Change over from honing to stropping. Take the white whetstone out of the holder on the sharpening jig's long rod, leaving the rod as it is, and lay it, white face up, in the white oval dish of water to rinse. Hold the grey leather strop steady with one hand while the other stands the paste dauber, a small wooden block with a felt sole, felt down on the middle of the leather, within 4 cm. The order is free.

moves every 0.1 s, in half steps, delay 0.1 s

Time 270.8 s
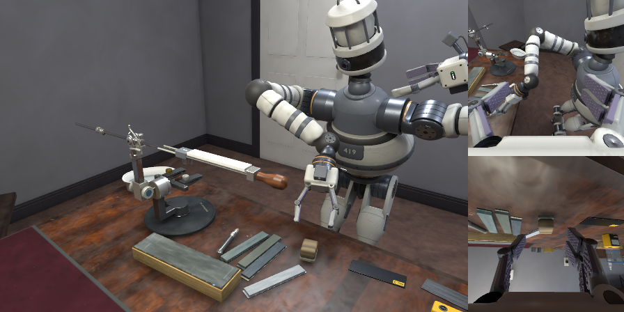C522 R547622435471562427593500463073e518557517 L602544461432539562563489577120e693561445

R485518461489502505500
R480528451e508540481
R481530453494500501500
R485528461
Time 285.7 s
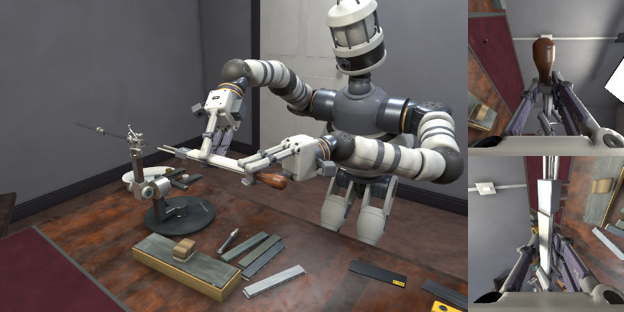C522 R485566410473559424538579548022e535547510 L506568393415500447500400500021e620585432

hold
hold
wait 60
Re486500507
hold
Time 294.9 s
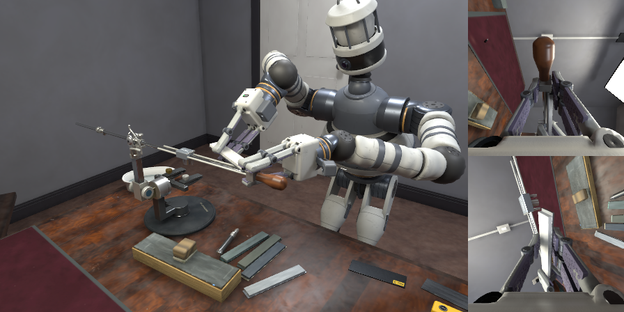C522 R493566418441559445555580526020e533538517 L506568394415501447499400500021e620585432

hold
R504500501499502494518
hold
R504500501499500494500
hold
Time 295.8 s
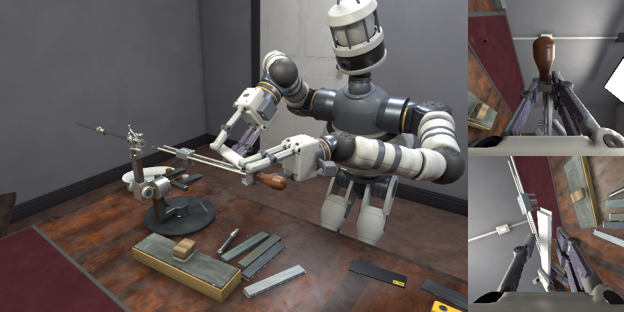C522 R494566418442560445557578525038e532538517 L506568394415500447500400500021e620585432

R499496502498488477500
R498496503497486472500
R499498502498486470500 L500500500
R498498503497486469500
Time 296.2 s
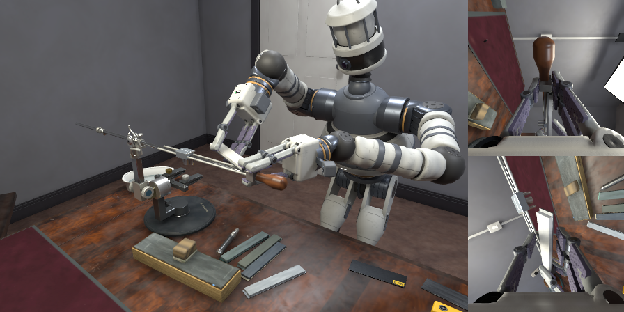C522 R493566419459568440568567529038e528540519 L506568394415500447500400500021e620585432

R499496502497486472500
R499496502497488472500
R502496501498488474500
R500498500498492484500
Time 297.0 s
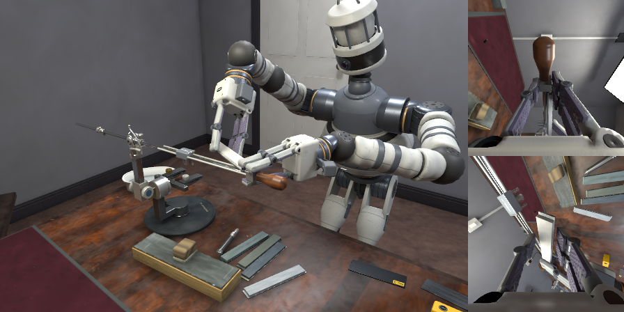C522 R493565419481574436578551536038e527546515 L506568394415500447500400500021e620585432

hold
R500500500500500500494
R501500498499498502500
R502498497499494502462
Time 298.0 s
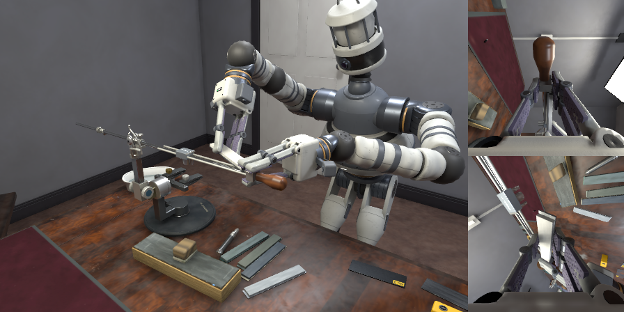C522 R493565419482574435577552538025e528546515 L506568393415501447500400500021e620585432

hold
hold
hold
hold
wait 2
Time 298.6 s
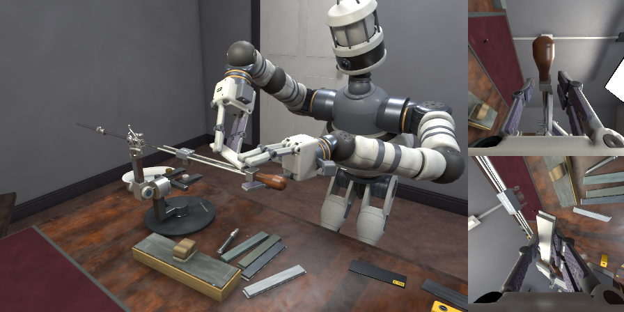C522 R494565419482574435577552538025e528546515 L506568394415501447499400500046e620585432

hold
R502498501
R499498504
R498496513 L503500502
R498494525 L512500508
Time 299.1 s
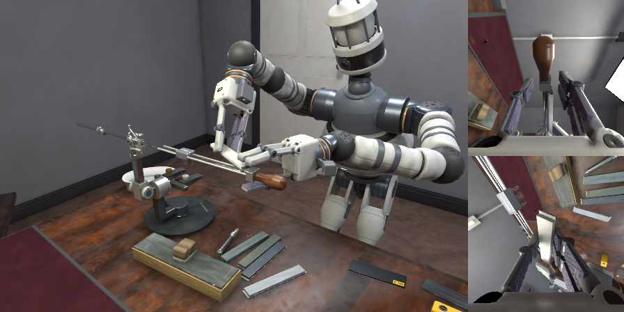C522 R494565419482574435577552538025e525545517 L506568393415501447499400500046e620585432

R499494540498502499500 L523500516
R501498556501514498500 L536500522
R495504572503528495500 L547500527
R481514581504536493500e474462574 L560500529
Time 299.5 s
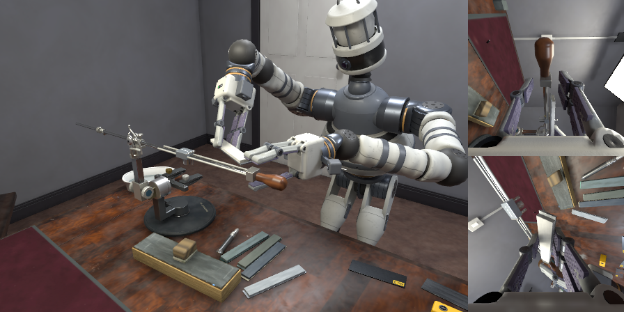C522 R493564428478573436579552532025e517536531 L511568397415501447499400500046e627587430

R465524587506540494500e476474568 L572500529
R451532590506542494500 L581500530
R446532591506542494500 L579498529
R439538594506542494500 L568498524
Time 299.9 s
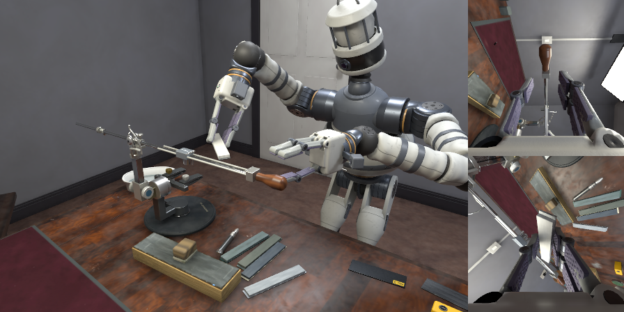C522 R486569445465576445587548511025e513532545 L526568403415500447499400500046e641589428

R434538591506542494500 L547500517500500500500
R430540590506542494500 L523500508
R430542590506542494500e483504539
R430540590505542496500e473518537
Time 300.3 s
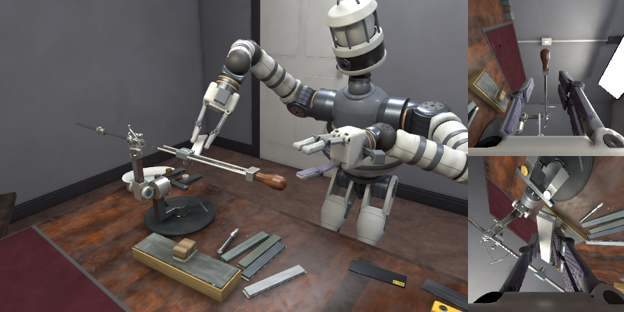C522 R473576463454579459588545487025e510530554 L534568406415500447499400501046e647589427

R428542589505544496500e472524531
R428544589503544495500e477522530
R431544588504542493500e482518527
R431544588506542494500e484518523 L500500500
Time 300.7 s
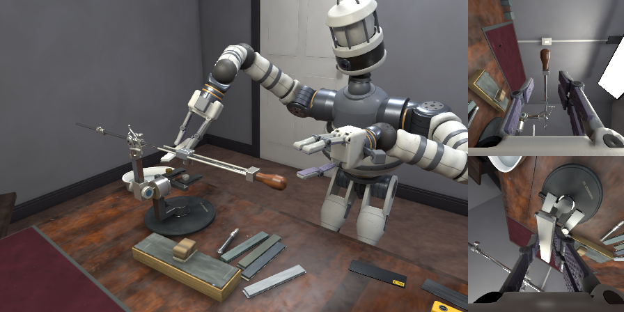C522 R459585480447581475583542463025e505535561 L534568406415500447499400500046e647589427

R431546588505542496500
R432550590505544496500
R436548587503542495500
R439550587503542495500
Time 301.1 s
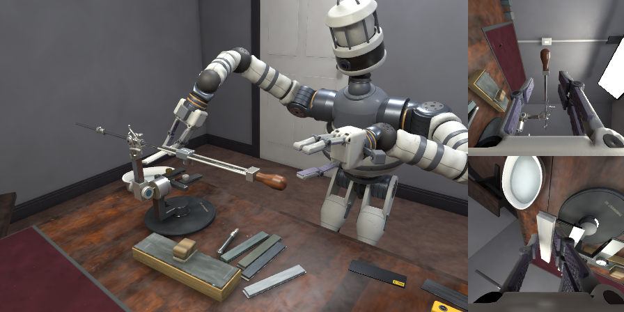C522 R446594498446584493570541442025e502539565 L534568406415500447499400500046e647589427

R441552583503542495500e482528505
R446554577503542495500e481532499
R452554571503542495500e481534489
R460556562505542496500
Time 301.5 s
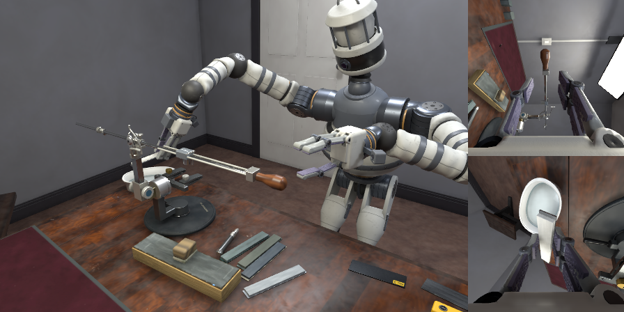C522 R435605514450586510553539425025e498545565 L534568406415500447499400501046e647589427

R469552549505538496500
R482540531502532497500
R490526515501522498500
R497512505500512500500
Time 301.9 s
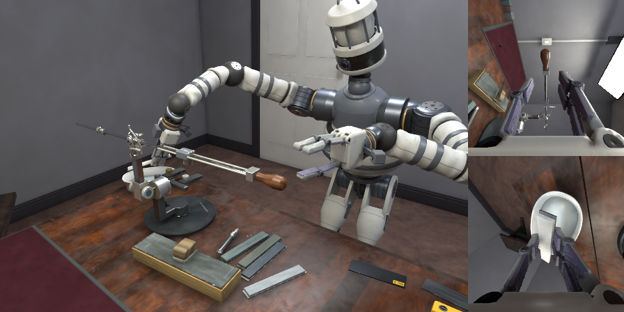C522 R429614523457587523534540415025e497550560 L534568406415500447499400500046e647589427

hold
hold
R501516503500496500500
R498532506
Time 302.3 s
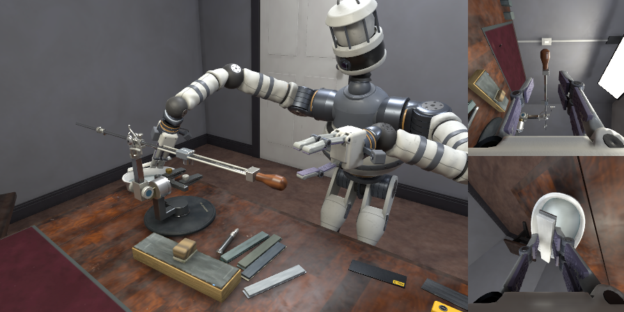C522 R429615523457587525531540414025e496550559 L534568406415500447499400500046e647589427

R498544506500496500500
R499542502
R500536500
R500528500
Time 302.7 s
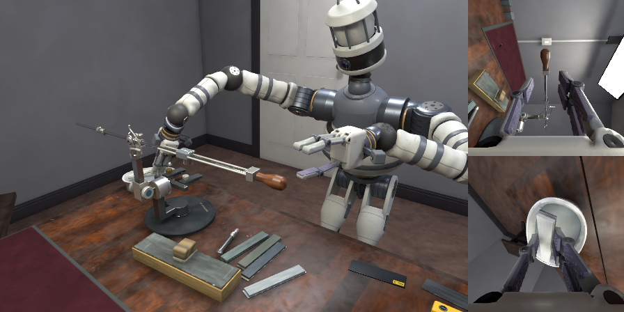C522 R429624524457587524533540414025e495553559 L534568406415500447499400500046e647589427

R500522500
R500518500
R500514500
R500512500
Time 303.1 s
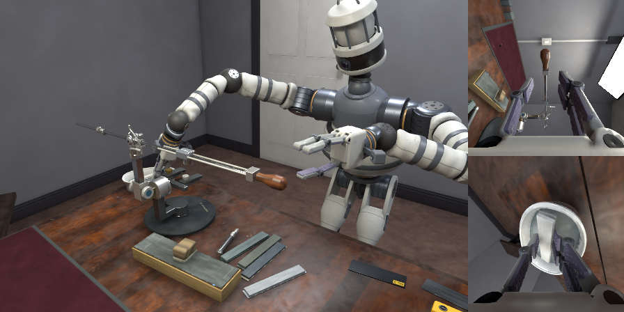C522 R429628524457587524533540414025e495555559 L534568406415500447499400500046e647589427

hold
hold
hold
R500500500500500500510
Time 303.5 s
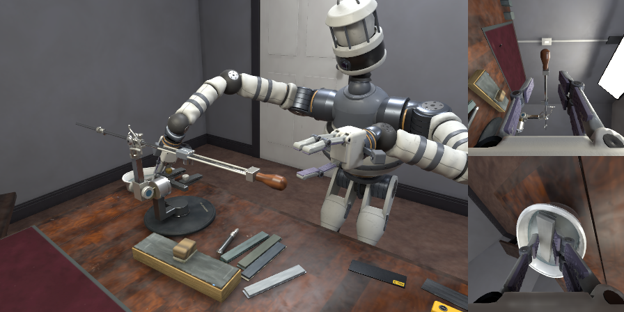C522 R428629524457587524533540414025e495555558 L534568406415500447499400500046e647589427

R500498500
hold
R500496500
hold
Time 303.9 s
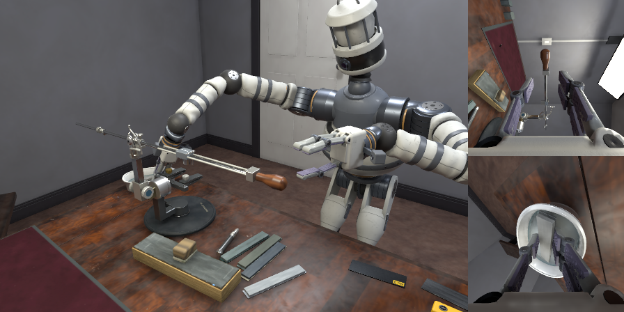C522 R428629524457587524533540415028e495555558 L534568406415500447499400500046e647589427

R501496498
R504490498e498500503
R507480497
R509468497
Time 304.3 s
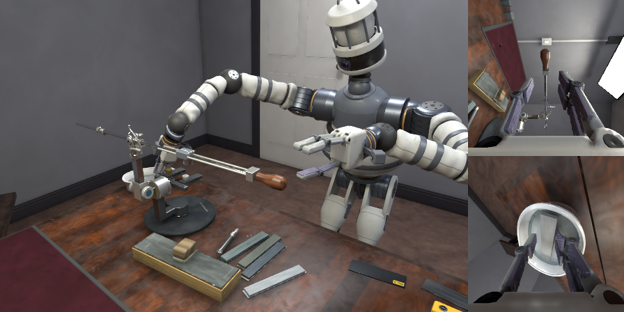C522 R429627524457587524533540415035e495555559 L534568406415500447499400500046e647589427

R512456493
R516440491
R518424488
R521410487
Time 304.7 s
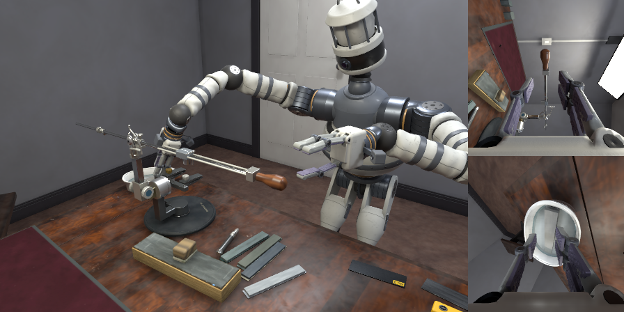C522 R431618523457587524533540414035e497549560 L534568406415500447499400500046e647589427

R522404488e516464501
R518418491e514472500
R513438492e512480496
R506466494e508488496
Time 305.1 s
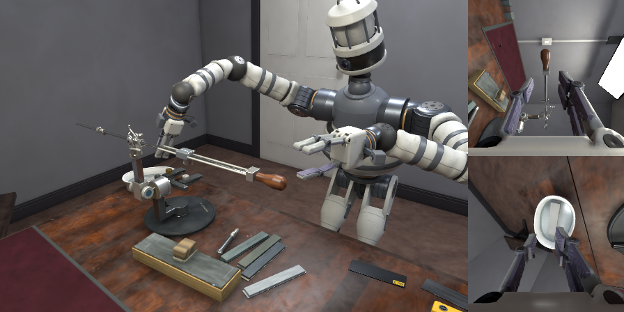C522 R435601520457587524533540415035e500542561 L534568406415500447499400500046e647589427

R503488499
hold
hold
hold
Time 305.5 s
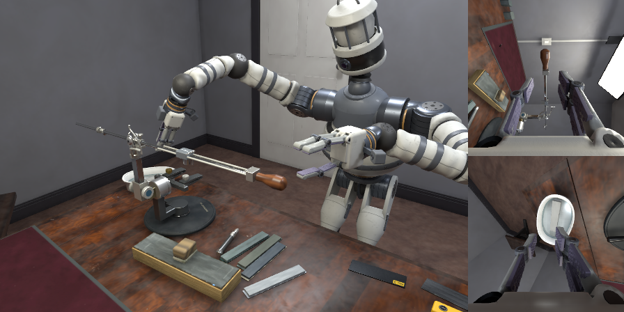C522 R436598520457587524533540415035e500542561 L534568406415500447499400500046e647589427

hold
hold
hold
hold
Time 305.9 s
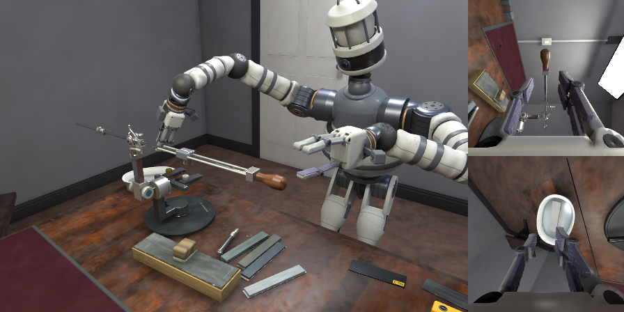C522 R436598520457587524533540415035e500542561 L534568406415500447499400500046e647589427

hold
hold
hold
hold
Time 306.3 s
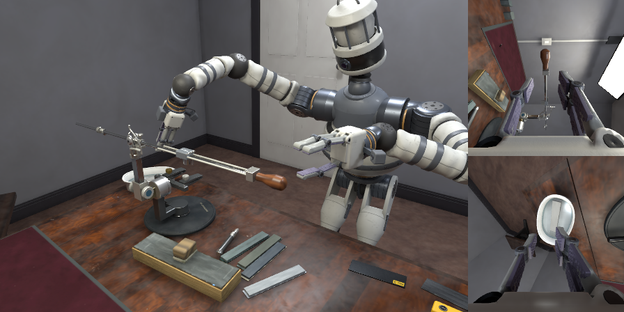C522 R436598520457587524533540415035e500542561 L534568406415500447499400500046e647589427

hold
hold
hold
hold
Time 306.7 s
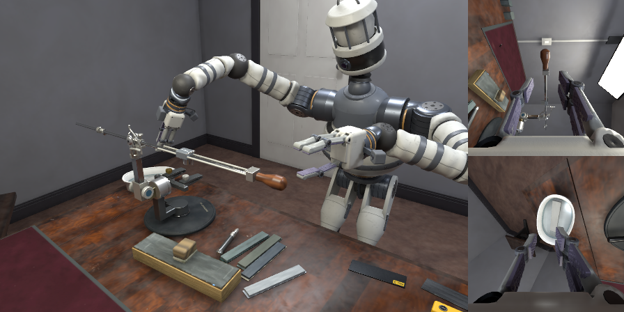C522 R436598520457587524533540415035e500542561 L534568406415500447499400500046e647589427

done
